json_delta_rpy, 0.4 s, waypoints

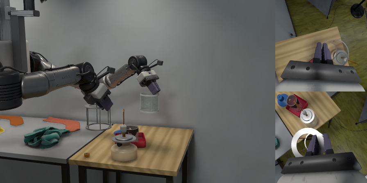R 497 -136 294, 41 50 -76, 78 -63 0, 18. L 681 198 292, 54 -39 -75, -59 -81 -1, 4. Base. Camera 718 -1336 562, -8 98 -18, 100 8 -1

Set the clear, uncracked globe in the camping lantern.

{"right": {"position": {"x": 0.0, "y": -0.2, "z": 0.3}, "grip": 0.00}, "left": {"position": {"x": -108.6, "y": -94.2, "z": 39.7}, "rotation": {"roll": -0.3, "pitch": 0.4, "yaw": -9.8}, "grip": 0.06}, "base": {"forward": 0.0, "left": -0.1, "turn_left": 0.0}}
